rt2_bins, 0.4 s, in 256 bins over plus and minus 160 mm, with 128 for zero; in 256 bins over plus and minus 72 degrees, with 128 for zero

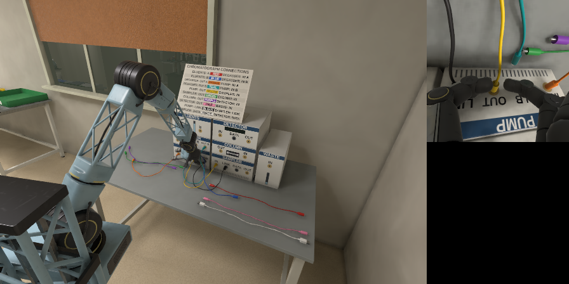R 782 -207 53, 57 5 -82, 11 98 14, 16, tips 0 -20 157, 30 125 157, 0 19 160, -30 125 157. Base. Camera -340 -492 774, 88 13 -45, 16 -99 4

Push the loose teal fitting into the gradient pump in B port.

0 128 127 129 128 128 128 243 128 131 128 128 128 128 128 122 128 128 128 128 128 128 128
